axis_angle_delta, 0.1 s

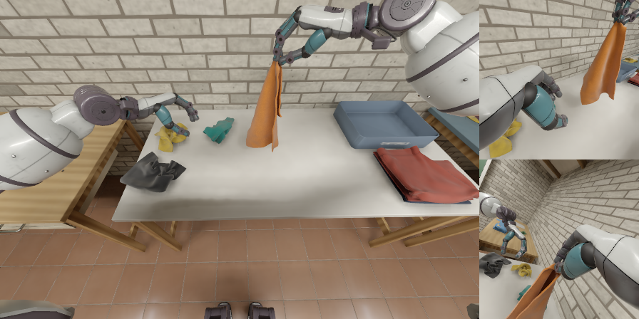R 690 -121 1279, 24 52 -82, 34 74 57, 0, tips 22 53 151, 29 70 153, 7 67 152. L 637 179 1082, 0 -58 -82, -94 28 -20, 49, tips 21 -23 153, 30 -93 155, 6 -93 155. Base. Head 0 52. Camera 163 0 1483, 62 0 -79, 0 -100 0

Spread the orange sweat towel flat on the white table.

right position: 0.0 0.0 0.0; thumb: 0.3 2.4 -1.1; index: 0.0 -1.9 -0.8; middle: 0.0 -0.5 -0.2
left position: 0.0 0.0 0.0; gripper: 4.9; thumb: 0.0 0.0 0.0; index: 0.0 0.0 0.0; middle: 0.0 0.0 0.0
base: 0.0 0.0 0.0
head: 0.1 0.0
